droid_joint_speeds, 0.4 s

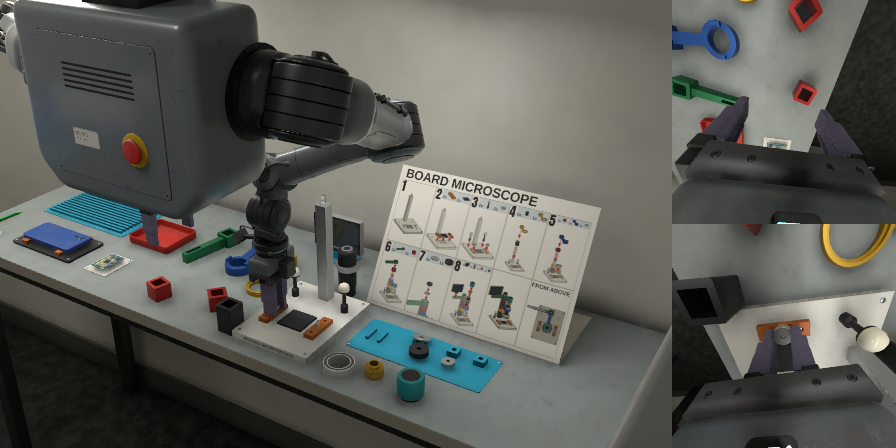R joints 67 -3 -115 83 -64 -20 -97, 319 56 36, 0 -1 -100, 100 6 0, 23. L joints 86 67 -121 123 -61 -20 -130, 315 326 139, 0 0 -100, -100 3 0, 94. Torso joints 511. Base. Camera -789 -844 914, 74 50 -44, 55 -83 -2

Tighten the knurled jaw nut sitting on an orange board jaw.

[-0.32, 0.13, 0.42, -0.04, -0.26, -0.33, 1.91, 0.87, 0.00, 0.00, 0.00, 0.00, 0.00, 0.00, 0.00, 0.00, 0.000, 0.000, 0.000, 0.000]
